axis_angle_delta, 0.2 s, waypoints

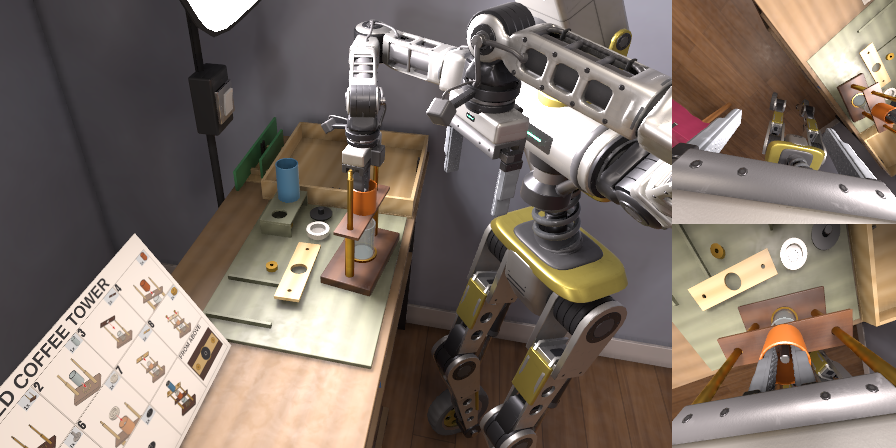R 315 -235 1008, -1 0 -100, -70 -72 0, 20. L 312 138 1247, 0 0 -100, 0 -100 0, 110. Base. Camera 727 667 1664, -29 -74 -60, -93 37 -1

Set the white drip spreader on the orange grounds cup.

right position: 0.0 0.0 3.2; rotation: -0.95 -0.30 -0.04 0.7
left position: 0.0 0.0 0.0
base: 0.0 0.0 0.0
